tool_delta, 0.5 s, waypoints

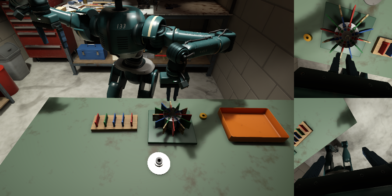R -418 289 686, 0 100 0, -91 0 41, 110. L 106 461 505, 0 100 -1, -100 0 -1, 18. Base. Camera 598, 0 67 74, 100 0 0

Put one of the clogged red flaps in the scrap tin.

R500500500 L486497515499499504500 B500500500
